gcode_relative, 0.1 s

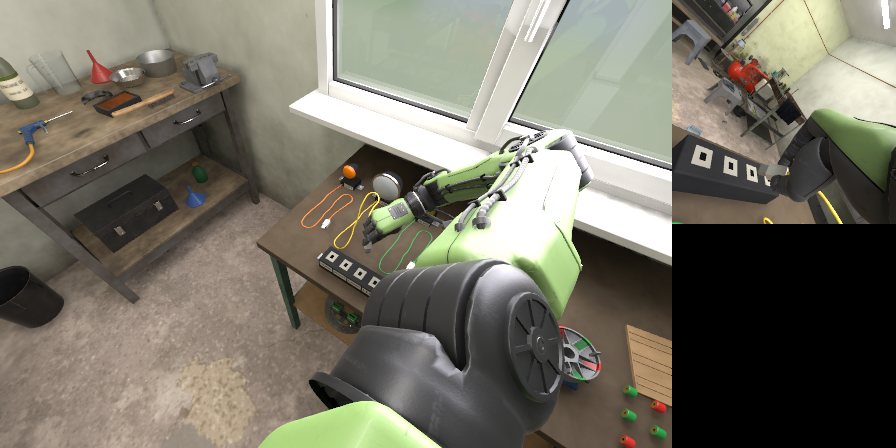R 290 -489 125, 40 23 -89, 36 85 39, 4, tips 16 33 124, 16 59 126, 7 45 63, -10 43 56. Base. Head -54 50. Camera 95 -63 742, 37 -52 -76, -81 -58 0

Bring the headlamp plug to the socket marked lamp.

G91 G1 X-2.5 Y7.6 Z-2.5 A-2.4 B-4.6 C3.2 S0.0
